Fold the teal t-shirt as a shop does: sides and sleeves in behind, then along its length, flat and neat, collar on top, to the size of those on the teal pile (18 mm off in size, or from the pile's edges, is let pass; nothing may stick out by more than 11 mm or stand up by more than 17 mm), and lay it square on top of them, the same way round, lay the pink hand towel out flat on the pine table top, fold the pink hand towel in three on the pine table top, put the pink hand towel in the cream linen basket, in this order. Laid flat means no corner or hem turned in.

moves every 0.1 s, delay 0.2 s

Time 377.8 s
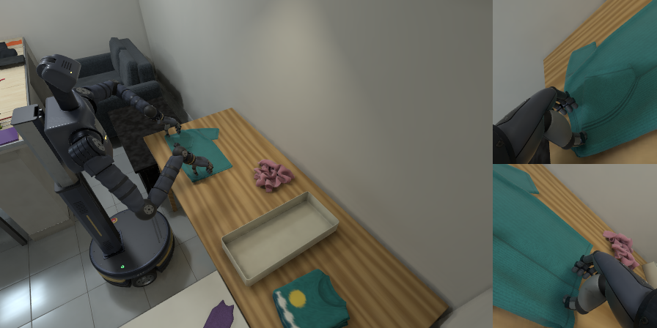C544 R439765514499600499584502554049t515515624i521579625m504579625r488579622l473582609e391737428 L382765600498600499416498446049t515485625i521421625m504421625r487421622l473419609e295699631

L499501499
R500501500
hold
L500500500
R500501499 L500501500
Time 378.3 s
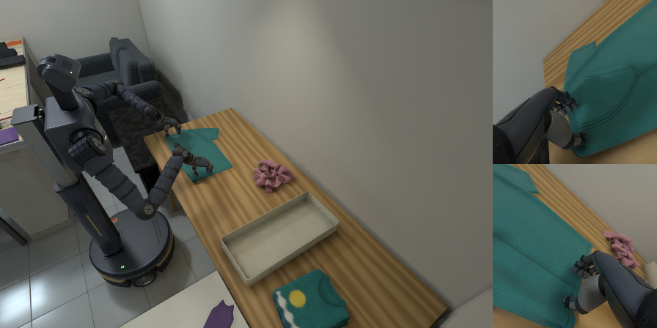C544 R440766514499600499584501554049t515515624i521579625m504579625r488579622l473582609e391738428 L382765600498600499416498446049t515485625i521421625m504421625r487421622l473419609e295699631

hold
R500501500 L500501500
R500501500
R500501500 L500501500
R500501500 L500501500
